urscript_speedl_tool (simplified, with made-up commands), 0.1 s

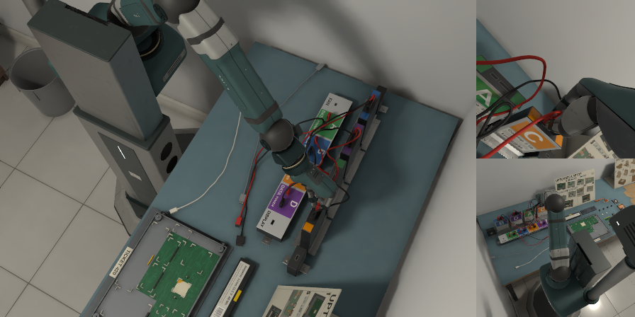R 105 1254 494, -3 98 -21, 85 -9 -53, 0, tips 12 39 124, 16 56 126, 7 45 63. Base. Camera 1431, -7 89 45, 100 7 0

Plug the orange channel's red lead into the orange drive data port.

speedl(in_tool([0.000, 0.000, 0.000, 0.00, 0.00, 0.00]), a=5)
rq_move(255)
set_thumb([0.000, 0.000, 0.000])
set_index([0.000, 0.000, 0.000])
set_middle([0.000, 0.000, 0.000])
set_base([0.000, 0.000, 0.00])
